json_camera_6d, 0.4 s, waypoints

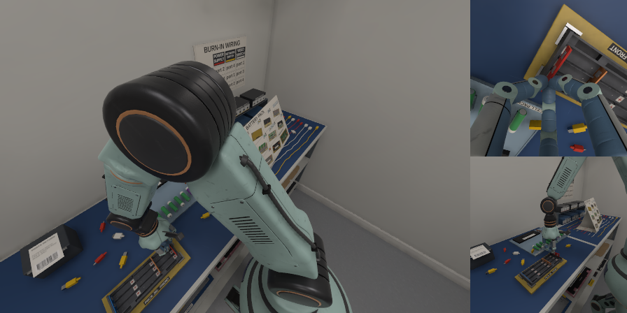R -249 315 568, 4 71 70, -65 55 -52, 0, tips 0 -9 147, 7 4 146, -6 4 147. Base. Camera 680, 0 -71 -70
{"arm": {"position": [-0.249, 0.315, 0.568], "rotation": [0.757, 0.434, -0.489, -0.652, 0.552, -0.519], "gripper": 0.000, "thumb": [0.000, -0.009, 0.147], "index": [0.007, 0.004, 0.146], "middle": [-0.006, 0.004, 0.147]}, "base": [0.000, 0.000, 0.000]}

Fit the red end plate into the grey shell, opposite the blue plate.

{"arm": {"position": [-0.249, 0.320, 0.575], "rotation": [0.756, 0.434, -0.489, -0.652, 0.556, -0.515], "gripper": 0.000, "thumb": [0.000, 0.002, 0.141], "index": [0.001, -0.004, 0.141], "middle": [0.000, -0.005, 0.142]}, "base": [0.000, 0.000, 0.000]}
